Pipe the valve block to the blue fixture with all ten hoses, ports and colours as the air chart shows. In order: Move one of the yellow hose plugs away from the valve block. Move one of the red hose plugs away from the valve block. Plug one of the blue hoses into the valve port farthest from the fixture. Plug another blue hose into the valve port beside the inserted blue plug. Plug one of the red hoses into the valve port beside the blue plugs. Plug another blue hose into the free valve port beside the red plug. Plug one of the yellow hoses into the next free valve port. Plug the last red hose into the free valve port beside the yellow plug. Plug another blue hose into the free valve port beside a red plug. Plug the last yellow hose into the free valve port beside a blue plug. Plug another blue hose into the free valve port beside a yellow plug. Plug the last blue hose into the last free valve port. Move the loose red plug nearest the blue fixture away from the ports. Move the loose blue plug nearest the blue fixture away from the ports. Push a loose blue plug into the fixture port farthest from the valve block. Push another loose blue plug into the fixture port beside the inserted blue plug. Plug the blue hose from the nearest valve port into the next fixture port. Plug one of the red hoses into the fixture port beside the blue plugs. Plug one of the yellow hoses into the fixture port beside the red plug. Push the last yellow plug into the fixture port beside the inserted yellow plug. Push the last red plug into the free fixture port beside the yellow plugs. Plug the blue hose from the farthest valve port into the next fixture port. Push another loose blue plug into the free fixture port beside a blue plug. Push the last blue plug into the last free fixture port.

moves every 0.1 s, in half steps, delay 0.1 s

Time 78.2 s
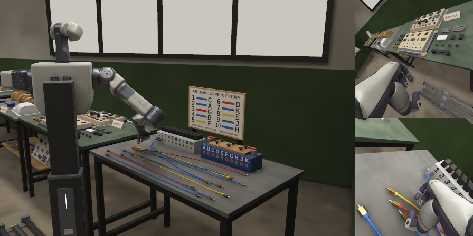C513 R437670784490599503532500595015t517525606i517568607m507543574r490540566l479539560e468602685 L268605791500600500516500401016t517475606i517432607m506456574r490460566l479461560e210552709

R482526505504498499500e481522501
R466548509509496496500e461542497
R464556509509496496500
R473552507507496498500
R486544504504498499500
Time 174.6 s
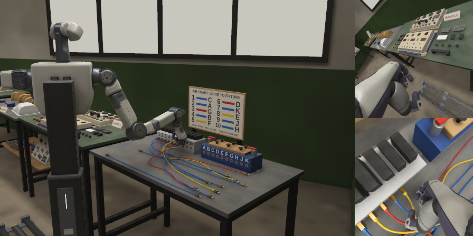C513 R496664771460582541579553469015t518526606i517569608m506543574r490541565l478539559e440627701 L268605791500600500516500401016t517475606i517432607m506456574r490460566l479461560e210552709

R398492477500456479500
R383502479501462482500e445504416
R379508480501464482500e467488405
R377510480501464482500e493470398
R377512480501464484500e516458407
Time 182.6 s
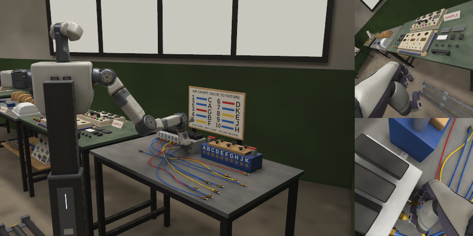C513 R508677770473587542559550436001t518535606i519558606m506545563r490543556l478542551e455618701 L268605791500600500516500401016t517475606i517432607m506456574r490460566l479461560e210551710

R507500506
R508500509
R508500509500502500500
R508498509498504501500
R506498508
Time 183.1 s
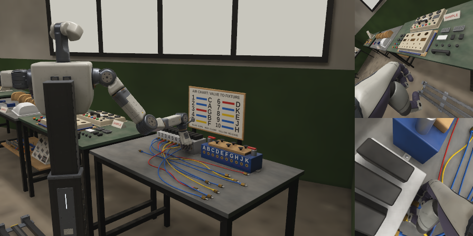C513 R510677772472586542558550436001t517535606i519558606m506545563r490543556l478542551e456617703 L268605791500600500516500401016t517475606i517432607m506456574r490460566l479461560e210551710

hold
hold
R508498509517502515500
R513498512532504532500
R515496515538506542500
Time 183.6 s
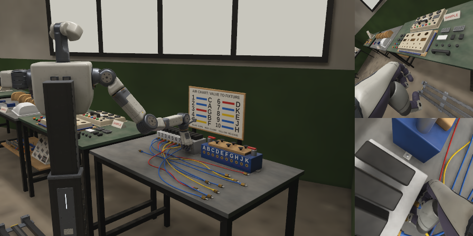C513 R510676773466581548553559438001t517535606i519558607m506545563r490543556l478542551e456617704 L267605791500600500516500401016t517475606i517432607m506456574r490460566l479461560e210551709

R513496512531508536500
R513494514490508497500
R510494515456506465500
R510494515488502492500
R513496512532502532500
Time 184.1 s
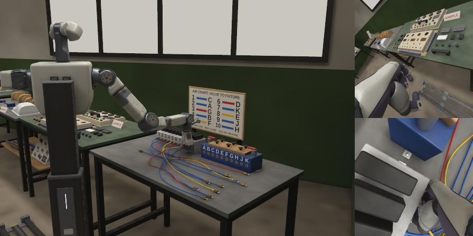C513 R511676774466580549546559434000t515537605i518559608m506545563r490543556l478542551e458615708 L267605790500600500516500401016t517475606i517432607m506456574r490460566l479461560e210551709

R516496511510500507500
R514496510471496465500
R512498510492494483500t508523483i506476482
R508500509537494525500
R509500507539496530500
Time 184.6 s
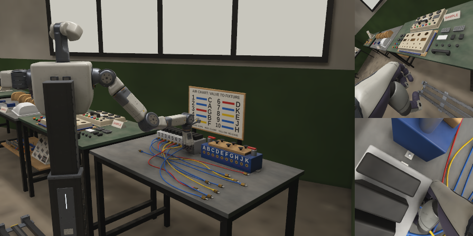C513 R512676775461575554544567439000t515537604i518559608m506545563r490543556l478542551e458615709 L267605791500600500516500401016t517475606i517432607m506456574r490460566l479461560e210551709

R510500507519498514500
hold
hold
R505500504503496497500t507522484
R501500498504494495500
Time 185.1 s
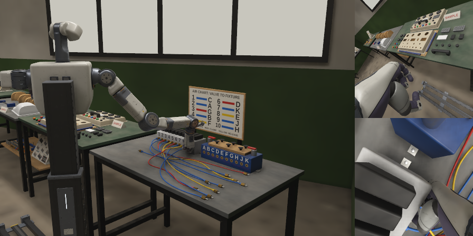C513 R511676775453562563537578450000t516537604i518559608m506545563r490543556l478542551e458615709 L267605791500600500516500401016t517475606i517432607m506456574r490460566l479461560e210551709

R497500495503494497500e496504478
R494500492503496497500
R494500492502498499500
hold
hold
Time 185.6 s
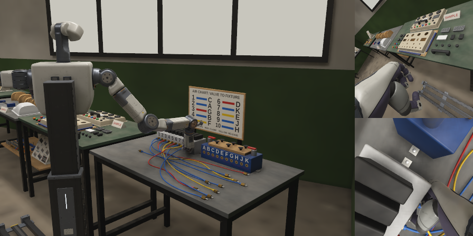C513 R511676775453562563541578453000t519537604i518559608m506545563r490543556l478542551e457616705 L268605791500600500516500401016t517475606i517432607m506456574r490460566l479461560e210552709

R502502501494502498500
R509502505488502497500t503522485i506476481
R510500507484504489500
R510500507480504484500
R505500504486500484500
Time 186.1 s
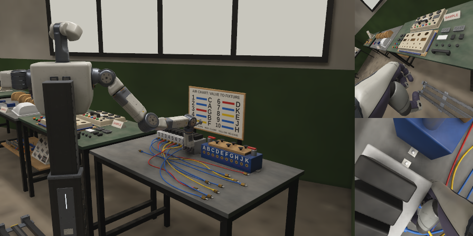C513 R511676775458570558544572446000t517537604i518559608m506545563r490543556l478542551e458615707 L267605791500600500516500401016t517475606i517432607m506456574r490460566l479461560e210552709

R502500499495496488500t504517491i504480487
Rt501506497i501492496
R502500499501498498500t500499500i500501500
Rt500497501i500503500
Rt500495501i500504499
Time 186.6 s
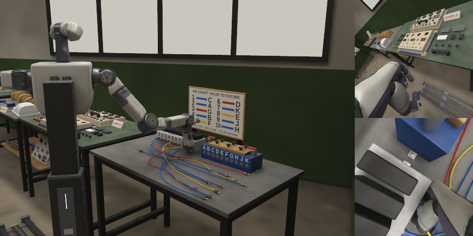C513 R511676775462575554550566444003t517535604i518561609m506545563r490543556l478542551e457616705 L267605791500600500516500401016t517475606i517432607m506456574r490460566l479461560e210552709

Rt499489501i499509498m500499505r500498504l501498504
Rt500488501m500498507r500499504l500499503
Rt500494501i499505500m500499508r500498507l501498506
Rm500500506
R501498498t500502500i500499500m500500505r500500504l500499502
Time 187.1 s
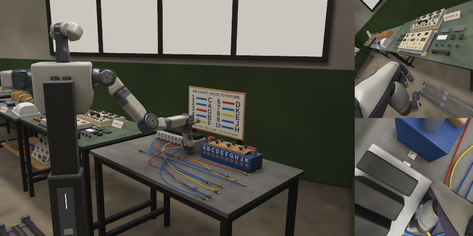C513 R512676775462575554550566444018t517523606i517570608m506544570r490541561l478540555e457616705 L268605791500600500516500401016t517475606i517432607m506456574r490460566l479461560e210552709

R502494494i500499500r500500502l500500502
R503482482500498500500t500501500r500500502
R500468469499494498500l501499502
R488462468501480490500r500500502l501500501
R472462473501466484500l501500501
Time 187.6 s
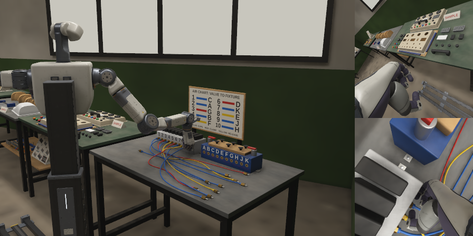C513 R512671770461576552553565446016t517525606i517569608m506543574r490541565l478539559e457616701 L268605791500600500516500401016t517475606i517432607m506456574r490460566l479461560e210552709

R458466478500456479500
R451466484501450475500l500500501
R443474490503448476500
R435482494503448474500e484494437
R422496503501448473500e483494443
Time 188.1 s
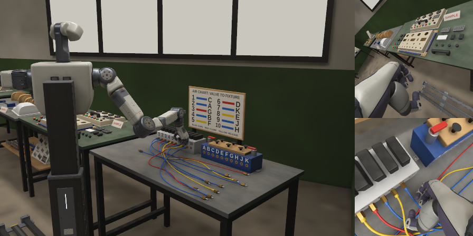C513 R499663765459584536583550476016t517525606i517569608m506543574r490541566l479539560e454616684 L268605791500600500516500401016t517475606i517432607m506456574r490460566l479461560e210552709

R411506512501448473500e482496453
R406510517501448475500
R406514517501448475500
R403514518501446473500
R403514518501448473500
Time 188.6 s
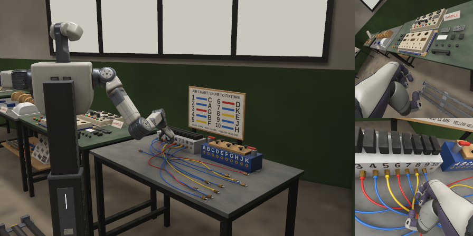C513 R475665768469593518594527521016t517525606i517569608m506543574r490541566l479539560e449615672 L268605791500600500516500401016t517475606i517432607m506456574r490460566l479461560e210552709

R404514516501448475500
R406514517503448476500e499494489
R412512517502452478500e502494494
R421512513502458480500e502498501
R435510511501464482500
